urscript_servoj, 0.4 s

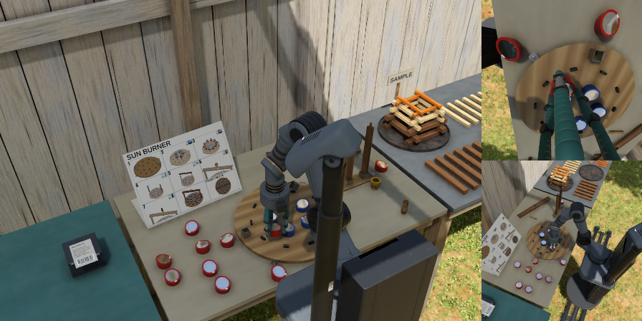R joints 18 -32 13 142 -7 28 -133, 435 8 86, 1 0 -100, 65 76 1, 52. Torso joints 749. Base. Camera -670 672 1409, 71 -35 -62, -47 -88 -4
servoj([0.3120, -0.5560, 0.2273, 2.4787, -0.1227, 0.4906, -2.3169])
rq_move(151)
set_torso([0.749])
set_base([0.000, 0.000, 0.0000])

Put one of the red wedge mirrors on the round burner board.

servoj([0.5981, -0.9272, 0.2910, 2.5583, -0.0857, 0.3346, -2.2846])
rq_move(162)
set_torso([0.750])
set_base([0.000, 0.000, -0.0001])
